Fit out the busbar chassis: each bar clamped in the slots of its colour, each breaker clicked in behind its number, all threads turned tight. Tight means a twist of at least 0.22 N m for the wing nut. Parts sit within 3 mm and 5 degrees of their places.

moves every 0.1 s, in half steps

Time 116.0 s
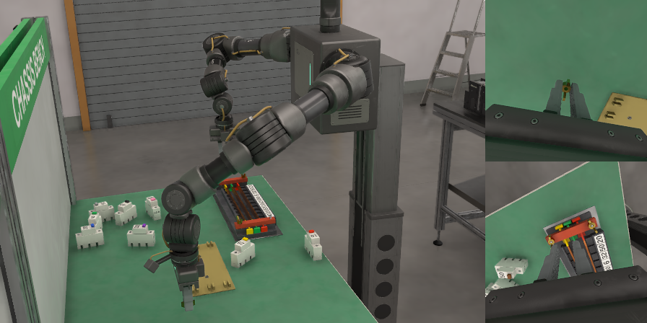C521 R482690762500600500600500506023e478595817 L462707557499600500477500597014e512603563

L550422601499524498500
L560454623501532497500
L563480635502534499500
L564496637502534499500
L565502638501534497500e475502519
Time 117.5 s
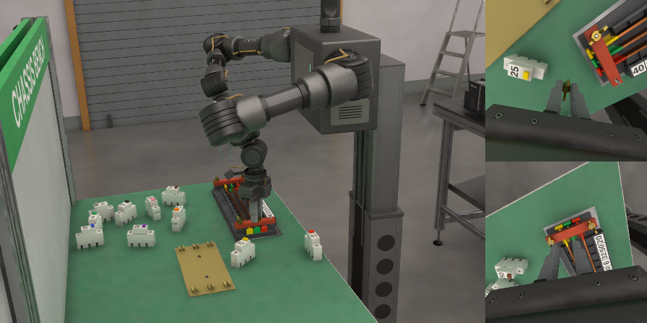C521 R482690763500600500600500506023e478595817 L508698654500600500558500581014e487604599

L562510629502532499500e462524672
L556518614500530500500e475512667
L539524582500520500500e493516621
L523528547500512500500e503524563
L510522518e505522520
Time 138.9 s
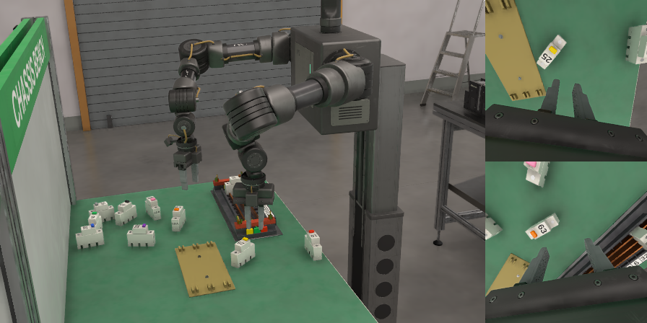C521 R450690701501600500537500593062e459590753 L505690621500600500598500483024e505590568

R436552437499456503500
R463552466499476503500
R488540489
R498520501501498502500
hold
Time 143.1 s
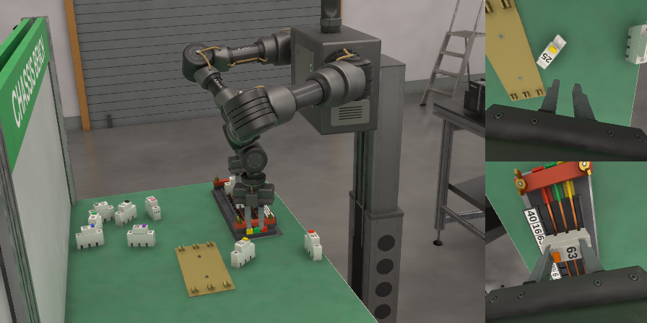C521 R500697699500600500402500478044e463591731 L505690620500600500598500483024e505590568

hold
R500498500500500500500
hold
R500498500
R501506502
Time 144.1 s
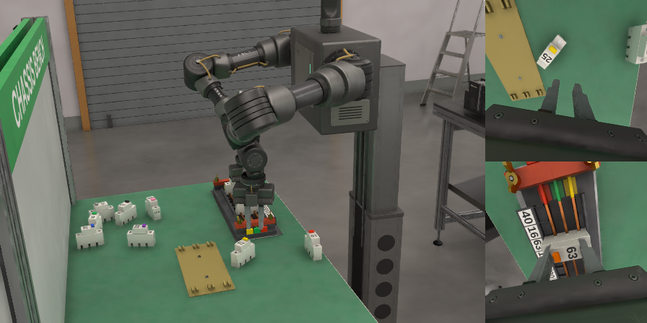C521 R501704699500600500403500477044e464599732 L505690621500600500598500483024e505590568

R500526500
R500518500500500500500
R500510500
R500500500
R500496500
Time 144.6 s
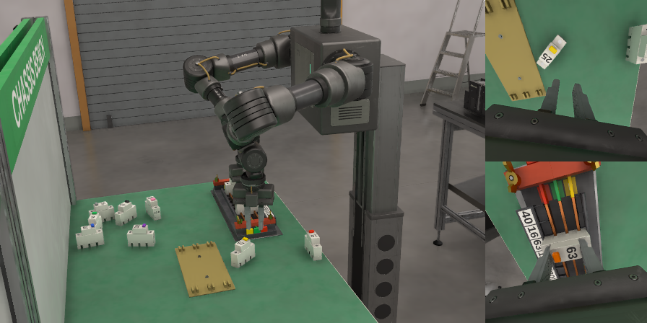C521 R501704699500600500403500477044e463601734 L505690621500600500598500483024e505590568

hold
hold
hold
hold
R500496500500500500510
hold
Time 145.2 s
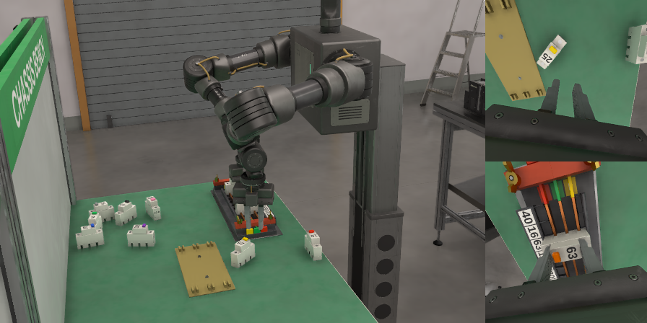C521 R501704699500600500403500477051e463601734 L505690621500600500598500483024e505590568

R500498500
hold
R503500501
R500484500
R500466500
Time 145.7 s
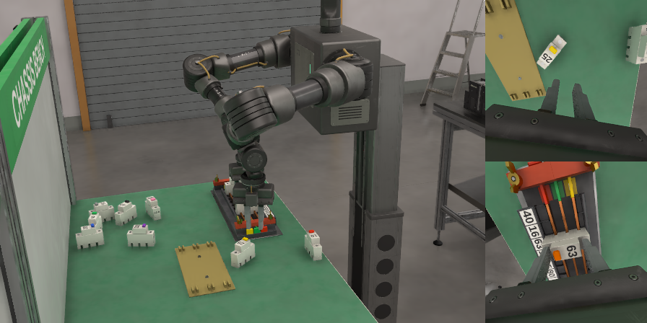C521 R501703699500600500403500477054e463600734 L505690621500600500598500483024e505590568

R496438501500502500500
R486418503500506500508
R456422509500518500500
R425442515500534500500
R391468521500548500500
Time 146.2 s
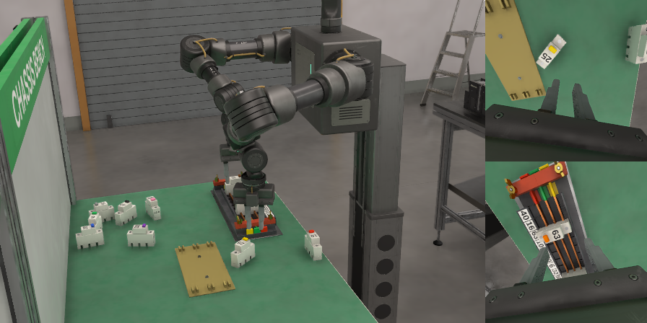C521 R493687701500600500401500488062e461585741 L506690620500600500598500483024e505590568

R371488525500556500500e488472580
R361498527500560500500e491486577
R362500524500560500500e495494559
R362500524500562500500
R362500524500562500500
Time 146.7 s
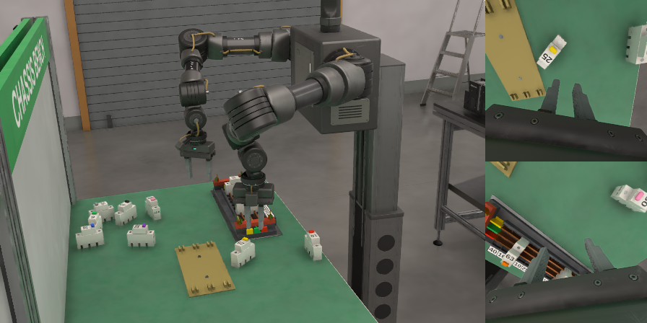C521 R457685707501600500409501542062e459582757 L505690621500600500598500483024e505590568

R363500526500560500500
R363502526501560502500
R363510526501560502500
R372526523501558502500
R392548518501548502500
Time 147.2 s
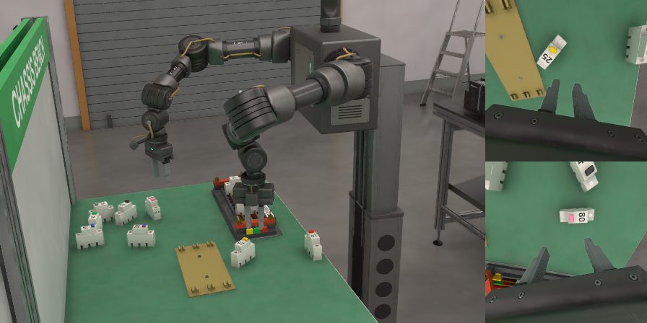C521 R425688714501600500441501581062e459587756 L505690621500600500598500483024e505590568

R422568512501534502500
R454568507501520502500
R482552502
R496528499
hold
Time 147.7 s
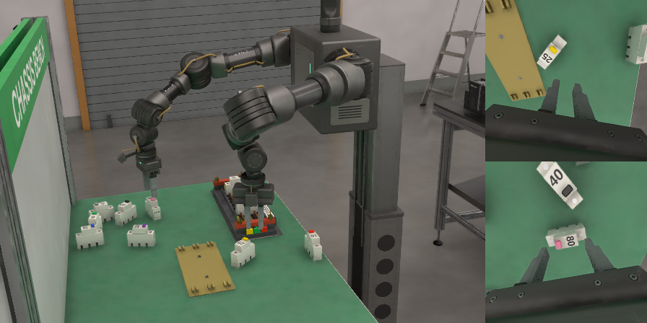C521 R416700715501600500452500588062e461600746 L505690621500600500598500483024e505590568

hold
hold
hold
R502520499
R503542501
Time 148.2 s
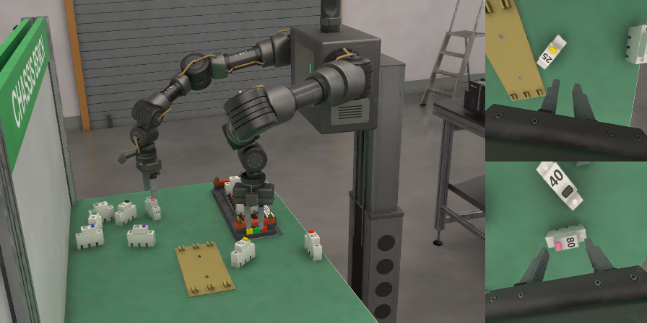C521 R416702715500600500452500587062e461601746 L505690621500600500598500483024e505590568

R504556501
R500548500
R500530500
R500512500
hold
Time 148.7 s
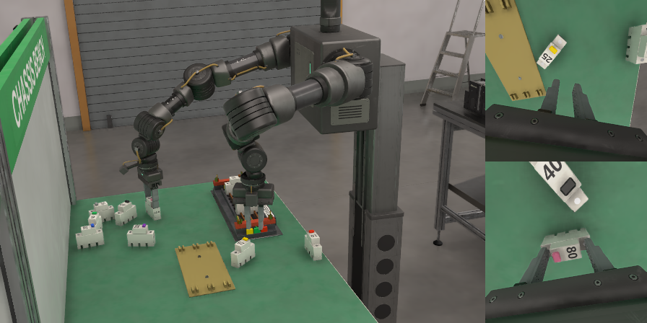C521 R416711715500600500451500587062e463609742 L505690621500600500598500483024e505590568

R500500500499500503471
R500500500
R500500500500500500500
hold
hold
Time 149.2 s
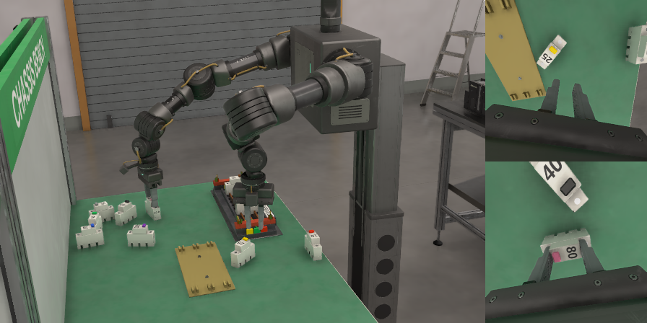C521 R416711715500600500451500587044e463609742 L505690621500600500598500483024e505590568

hold
hold
hold
R502480499
R506458500500498500500
R523424500500490500500
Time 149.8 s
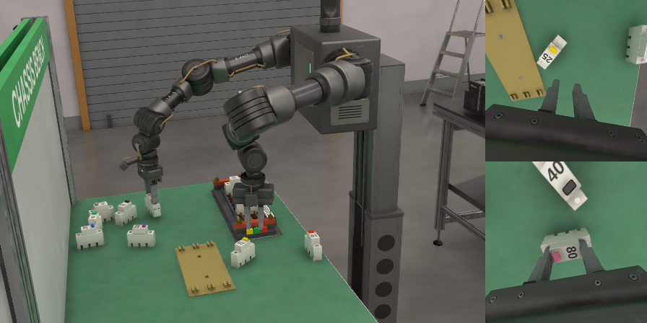C521 R417706715500600500451500587044e462606745 L505690621500600500598500483024e505590568

R551406506500476500500
R590408509500458500500
R624434510499444498500e492438592
R646466511499434498500e498462575 Le500502500
R652486511499428498500
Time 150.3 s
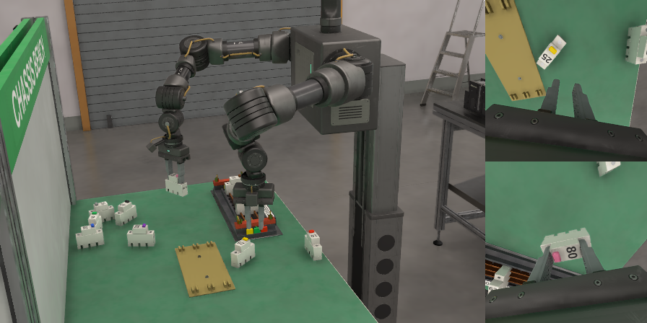C521 R439690717499600500424499565044e459589765 L505690621500600500598500483024e505590568

R656498512501426497500
R656500510501428497500
R656502510501428497500
R656506510501428497500
R647518510501430497500e497524454
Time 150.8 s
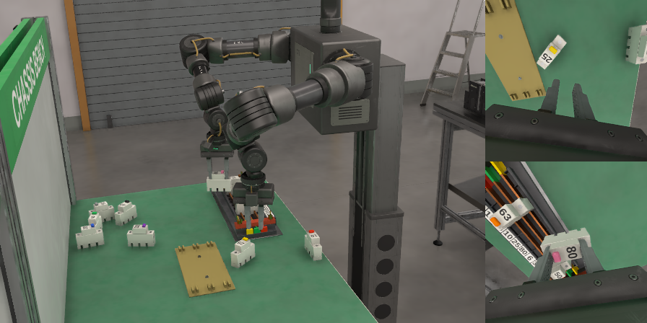C521 R480690719500600500400500503044e459588767 L505690621500600500598500483024e505590568

R632530509501438497500
R591538507499458498500
R550538504500478500500
R516526503500492500500
hold
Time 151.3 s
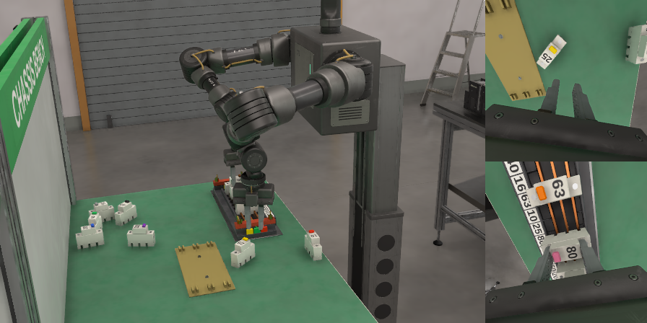C521 R496698720500600500403500477044e459598759 L505690621500600500598500483024e505590568

hold
hold
hold
hold
R500512500
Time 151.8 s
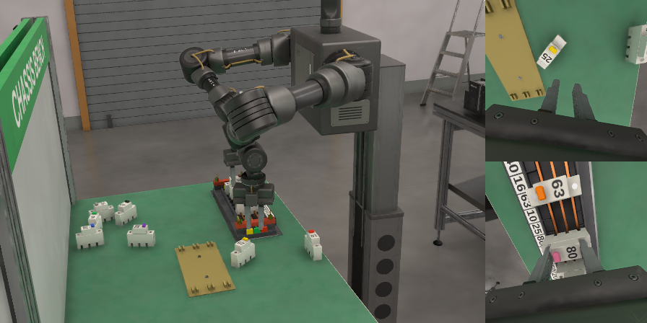C521 R496698720500600500403500477044e459598759 L505690621500600500598500483024e505590568

R500524500
R501534502
R500534500
R500536500
R502530499
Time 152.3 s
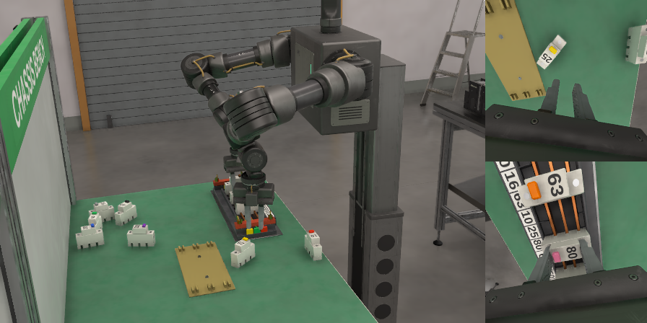C521 R496704721500600500403500477044e460604760 L506690621500600500598500483024e505590568

R502522499
R502514499
R502506499
R502498499
R502496499
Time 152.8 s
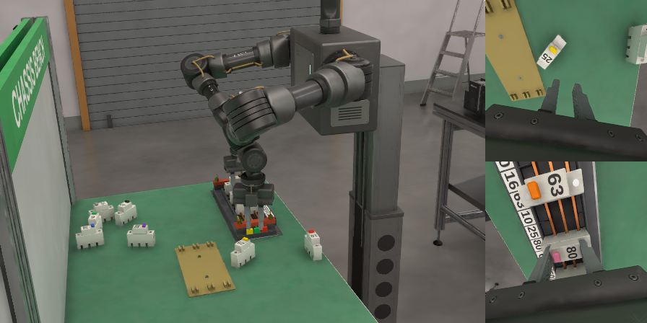C521 R496704721500600500403500477044e460604760 L505690621500600500598500483024e505590568

hold
hold
hold
R500498500
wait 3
R502500499500500500510
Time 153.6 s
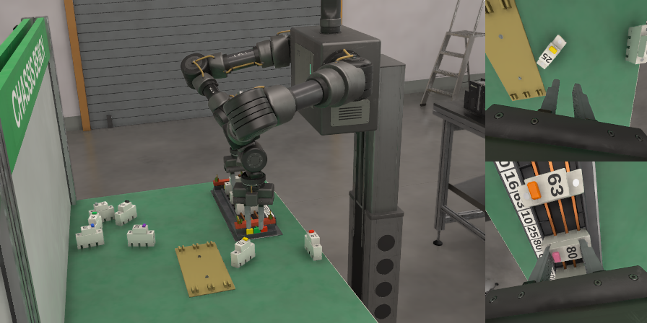C521 R496704721500600500403500477044e460604760 L505690621500600500598500483024e505590568

hold
R502498499
hold
R500498500 L500500500500500500538
R500488500 L497502503500492500500
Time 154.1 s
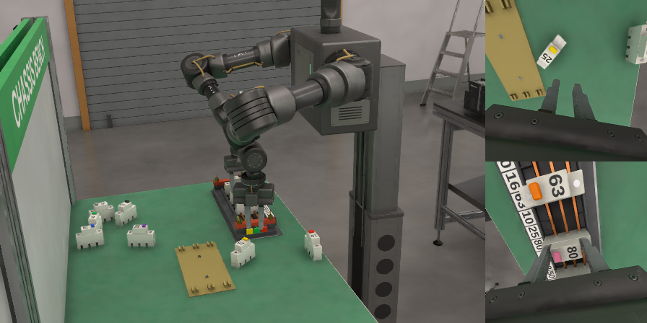C521 R496704720500600500403500477054e460604760 L505690621500600500598500483024e505590568

R499472503 L494506506500480500500
R495446521500504500500 L487514513500458500500
R488426544500508500500 L482522521500436500500
R478428577500514500500 L474528528500418500500
R471448607500518500500 L471530531500408500500
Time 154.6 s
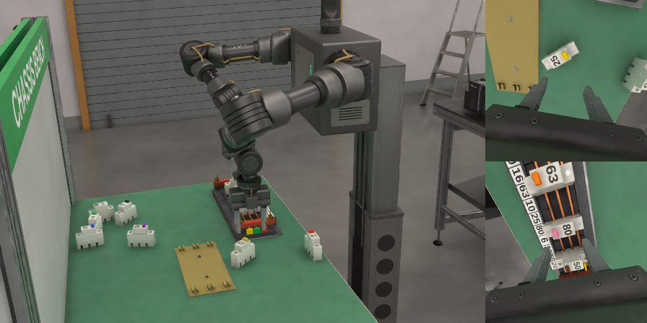C521 R494692726500600500402500480054e459592769 L502693623500600500599500516062e502594572

R469474629501522497500e532462665 L471530531500410500500e478524533
R467490636499524498500e556488688 L474526530500416500500
R465498637500524500500e579502691 L480520522500434500500
R467500636500524500500 L487514513501454502500
R464498635503524501500 L494506506501476502500
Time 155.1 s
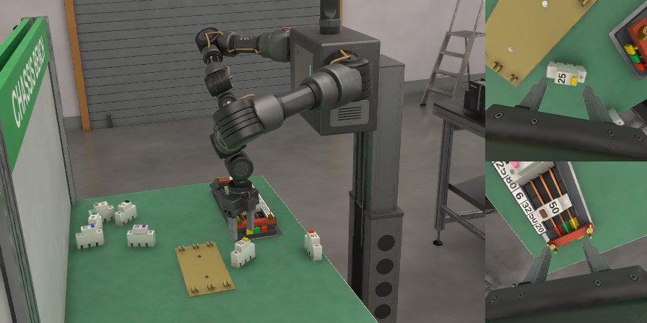C521 R485687760500600499400500501054e474588813 L496699630500600500565500576062e498598578

R468504634502524499500e615510638
R468502627500522500500
R470506622500522500500
R475510593501516502500
R482512559503510501500
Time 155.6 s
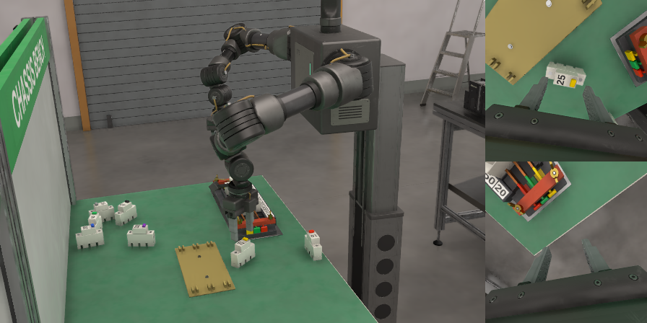C521 R478689790500600499402501519054e500589838 L496700631500600500562500578062e498599578

R492510526
R496504508502502499500
hold
hold
hold
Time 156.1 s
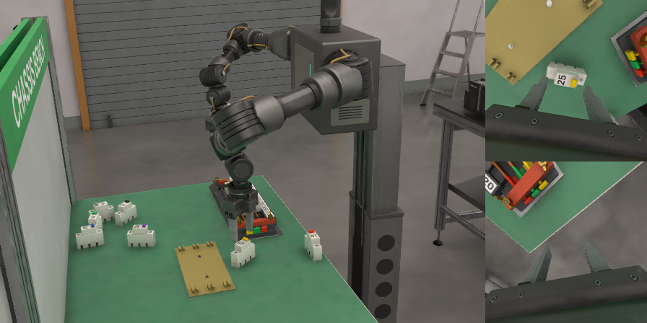C521 R477690793501600500402501521054e501589840 L496700630500600500562500578062e498599578

hold
L500520500
L502542499
L502554499
L500550500
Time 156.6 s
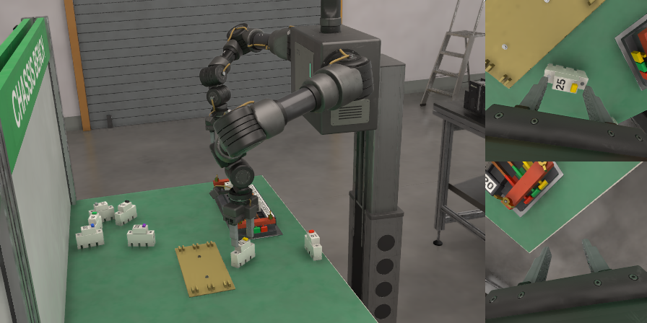C521 R477690794500600500402500521054e501589840 L496707630500600500562500578062e498604579

L500530500
hold
L500500500
L500500500500500500472
hold
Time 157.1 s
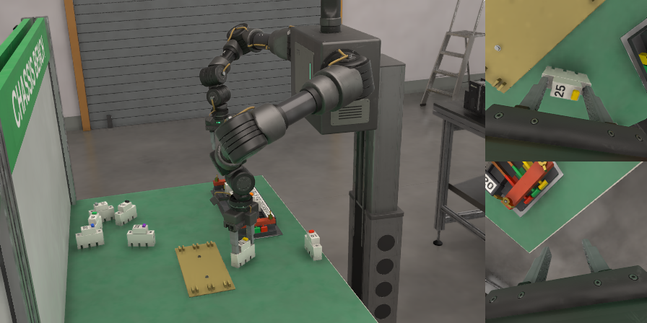C521 R477690794500600500402500521054e501589840 L496711630500600500562500578057e499607579

hold
hold
hold
hold
L500484500
L501462502
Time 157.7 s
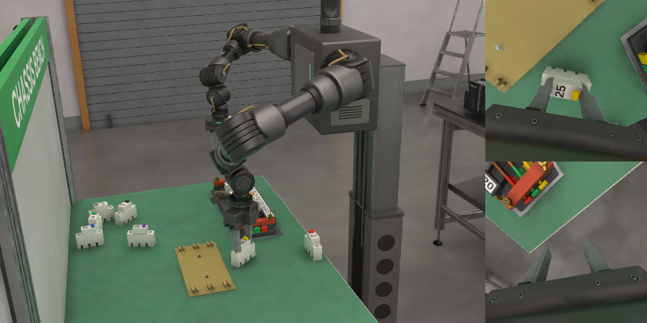C521 R477690793501600500402500521054e501589840 L496709630500600500562500578044e499607579

L499426511500502500500
L502398523500504500500
L500382549500510500500e462410538
L503388575498518501500e447410573
L502420605497526499500e437438611
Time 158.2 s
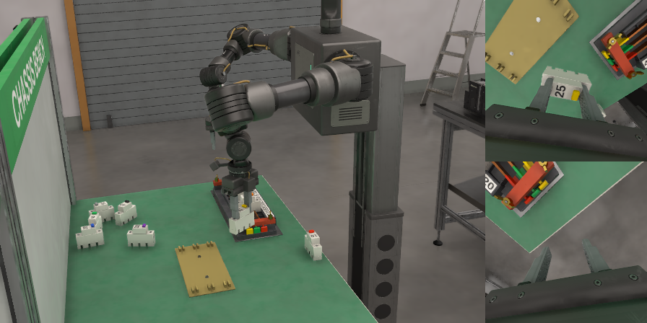C521 R477690793500600500402500521054e501590840 L496685641499600500569500573044e492590585

L503450630499530498500e439462635
L503480643499532498500
L503492643500532500500
L503498643501532502500
L503500645503534501500
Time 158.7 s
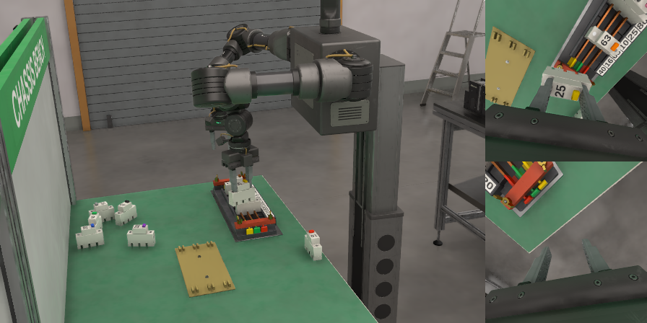C521 R477690794501600500402500521054e501590840 L497681676500600499586500551044e480586620

R502500499 L503500645502534499500
L503500643502532499500e505500636
L502502635500530500500
L502506622501528502500
L502510590501522502500
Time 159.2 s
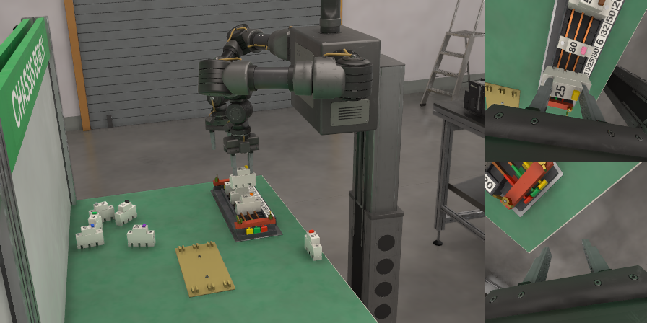C521 R477690794500600500402500521054e501590840 L498682709500600499596500527044e482587654

L501512557503514501500
L499508522
hold
hold
hold
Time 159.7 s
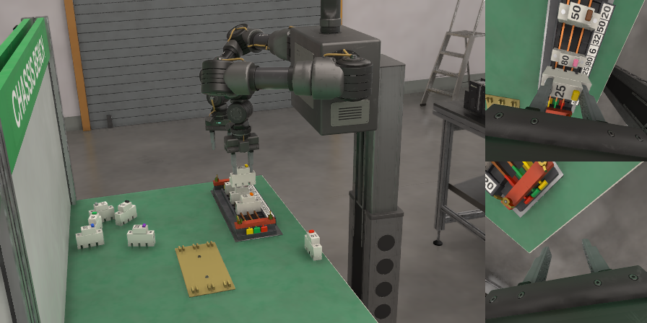C521 R477690793501600500402500521054e501590840 L497684713500600500597500523044e484589660

hold
L501514502
L500532500
L500560500
L499576498e508568504
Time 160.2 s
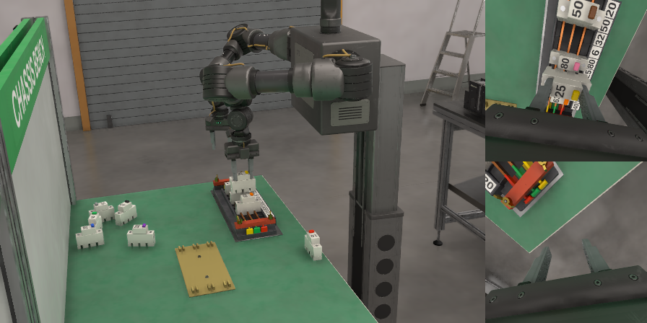C521 R477690794500600500402500521054e501590840 L497692714500600500597500523044e484593661

L502574499500500500500e509574501
L502558499e508560499
L500544500e507540502
L500538500e508540497
L500534500e509542495
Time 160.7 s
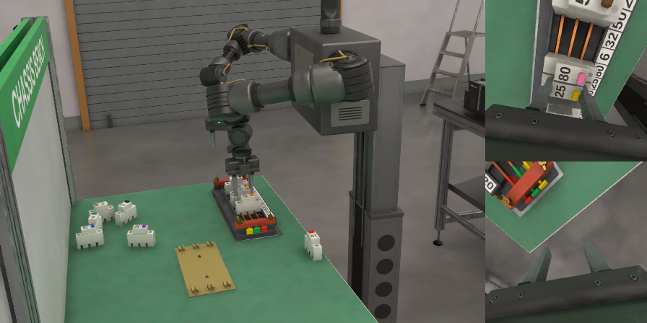C521 R477690794500600500402500521054e501590840 L497704713500600499597500523044e486607661

L500528500e509540495
L501522502
L501514502
L501504502
L501496502
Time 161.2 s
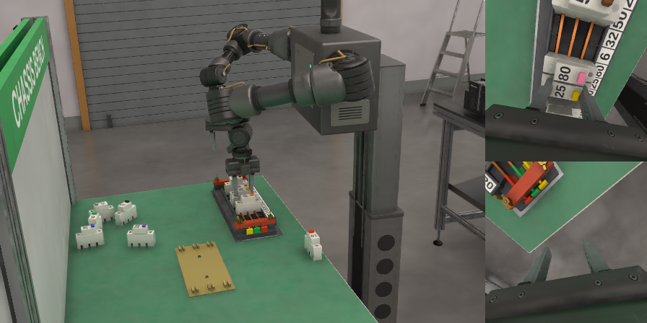C521 R477690794500600500402500521054e501590840 L497704713500600500597500523044e487609660

hold
L501494502
hold
hold
L500498500500500500500
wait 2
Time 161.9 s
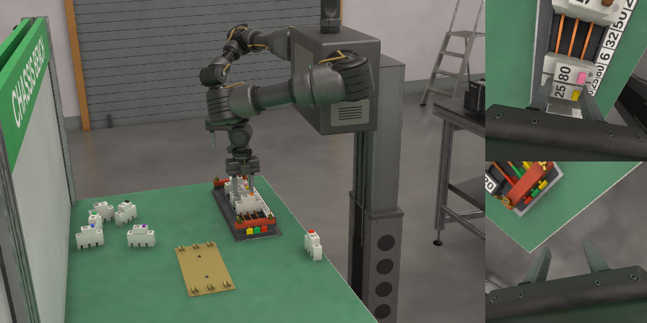C521 R477690794500600500402500521054e501590840 L497704713500600500597500523044e487609660

hold
L500500500500500500510
L500498500
L501498502
hold
